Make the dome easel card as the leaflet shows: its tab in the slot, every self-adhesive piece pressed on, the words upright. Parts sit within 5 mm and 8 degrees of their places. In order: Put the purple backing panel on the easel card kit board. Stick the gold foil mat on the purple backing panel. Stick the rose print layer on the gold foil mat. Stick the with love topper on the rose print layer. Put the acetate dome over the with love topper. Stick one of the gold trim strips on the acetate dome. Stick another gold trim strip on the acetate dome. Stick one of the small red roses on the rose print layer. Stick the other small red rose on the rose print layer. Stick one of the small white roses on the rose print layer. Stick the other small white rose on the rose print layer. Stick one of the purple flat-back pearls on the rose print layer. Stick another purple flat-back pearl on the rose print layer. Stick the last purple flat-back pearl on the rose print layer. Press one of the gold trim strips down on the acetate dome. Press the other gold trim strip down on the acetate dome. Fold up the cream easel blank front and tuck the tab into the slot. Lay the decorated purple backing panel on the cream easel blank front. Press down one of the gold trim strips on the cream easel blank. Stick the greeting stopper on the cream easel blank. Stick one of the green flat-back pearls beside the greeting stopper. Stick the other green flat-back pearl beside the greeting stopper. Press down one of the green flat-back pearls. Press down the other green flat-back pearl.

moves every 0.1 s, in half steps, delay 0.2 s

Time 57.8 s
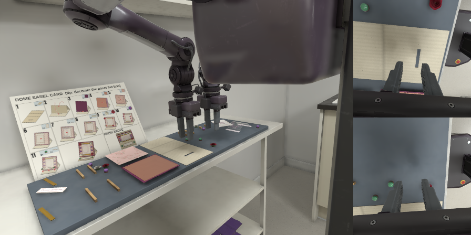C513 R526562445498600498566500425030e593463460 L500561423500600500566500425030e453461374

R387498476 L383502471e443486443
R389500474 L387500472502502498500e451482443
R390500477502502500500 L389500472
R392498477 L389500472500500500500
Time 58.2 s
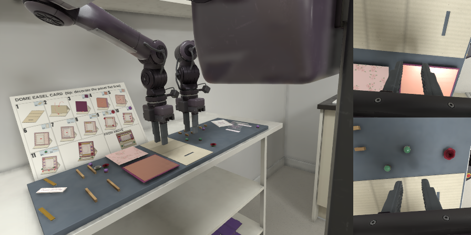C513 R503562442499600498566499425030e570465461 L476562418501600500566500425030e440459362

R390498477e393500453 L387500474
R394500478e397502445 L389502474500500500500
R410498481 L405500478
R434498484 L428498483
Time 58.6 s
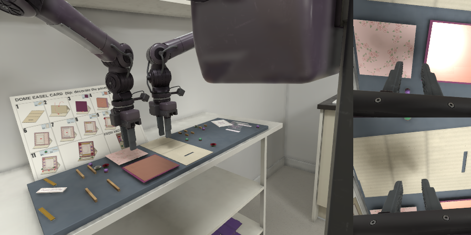C513 R479562437499600499565500424030e546466453 L451562413501600501566500425030e431457349

R465498493 L463498490
hold
hold
hold
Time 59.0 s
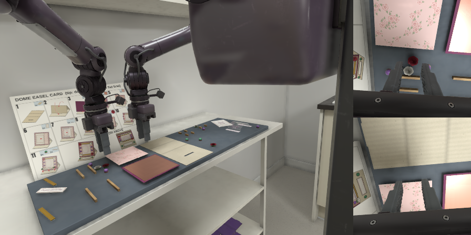C513 R462562433499600499566500425030e533467443 L434562409502600501566500425030e427456343

hold
R500498498
R501512496 L502514498
R501538496 L507540504
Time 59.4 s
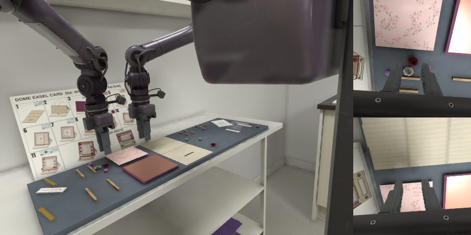C513 R463562434499600499566500425030e533467444 L435562409501600501566500425030e428456343

R503552497 L509550506e511526527
R502546498 L509544504
R502528498 L507528504
R501510496 L506510501502500500500
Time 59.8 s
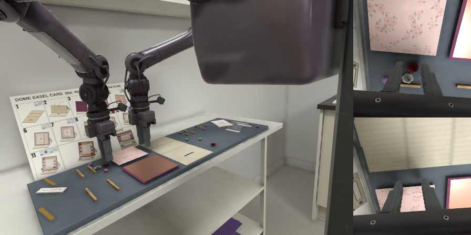C513 R462570433499600499566500425030e531471442 L435570410502600501566500425030e429460346

R499500494 L506498501
R499498494 L508496502
R499498494 L507498504
R501498496 L505498503
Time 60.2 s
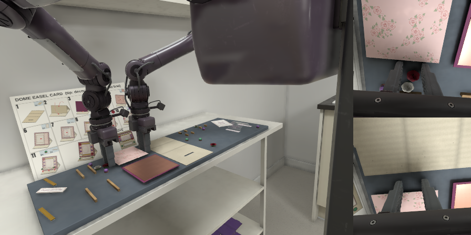C513 R462574433499600499566500424030e530474441 L436574410501600501566500425030e429462347

R499492496 L507494504
R499484494 L507484504500500498500
R500468492 L509468504
R501450488 L514450503502500498500
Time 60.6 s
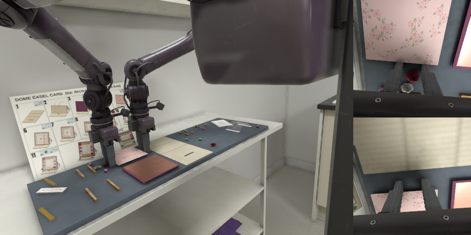C513 R461573432499600499565500424030e530474440 L436573411501600501566500425030e429462348

R509450475497500503500 L524450491
R528466457 L541466472
R538482445e519484518 L553482460
R541492441e514476513 L557490455e489494473
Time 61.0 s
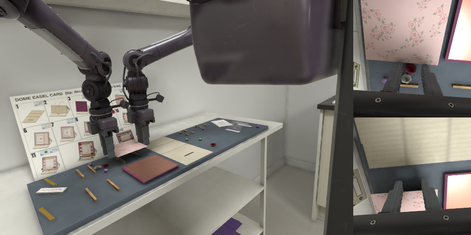C513 R463565431499600500565500424030e532469443 L438565409501600501566500425030e428458345

R541496439e512486511 L557496453e491494476
R541496439 L557498455
R543498440 L557498455
R543496440 L559496455
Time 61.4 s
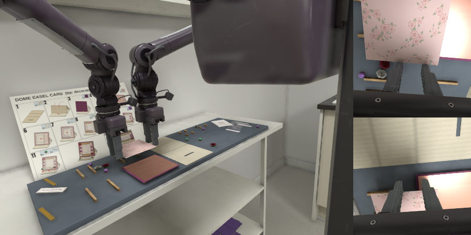C513 R472563420499600500565500424030e536465446 L447563398501600501566500425030e425456338

R539496443 L554496458
R531498451 L546496467
R520498465 L535498479
R507496479
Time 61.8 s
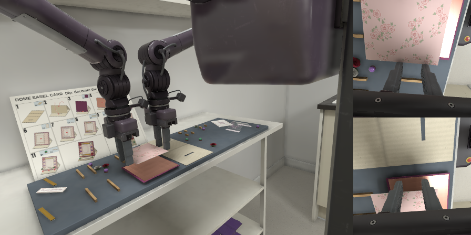C513 R483563409499600500565500424030e539467448 L457563387501600501566500425030e424457332

hold
hold
hold
hold
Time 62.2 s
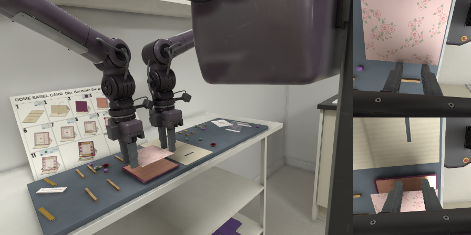C513 R486563405499600500565500424030e540468449 L461563384501600501566500425030e423457331

R498514491 L513514507e502504511
R499532494497498503500 L515534507
R497538495 L514538509
R495532495 L510532508
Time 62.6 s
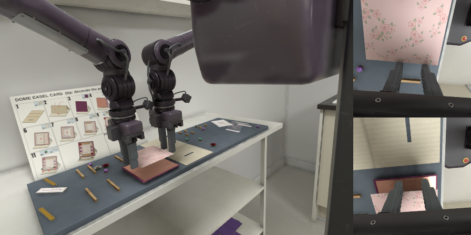C513 R486565405500600500565500424030e540468449 L461565384501600501566500425030e423457332

R495518493 L505518503
R499504494 L504504499
R503498497 L501498496
R504496501 L497494495
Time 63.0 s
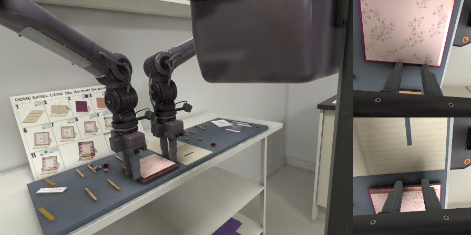C513 R486572406499600499566500425030e539472448 L461572384501600501566500425030e424461334

R496492501500500500500 L495480493
R480488496502500498500 L492464490
R467494491 L481456482
R461502492503500497500 L475456474
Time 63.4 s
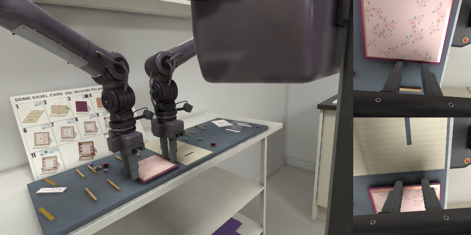C513 R486571406499600499566500425030e540472448 L460570383502600502566500425030e423460331

R475510493 L484472480
R493516496
R503512503
hold
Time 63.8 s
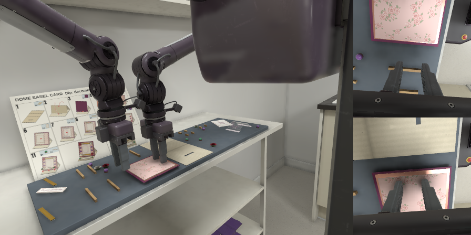C513 R478572404501600500566500425030e533473443 L456562379502600502566500425030e422456322

hold
hold
hold
hold
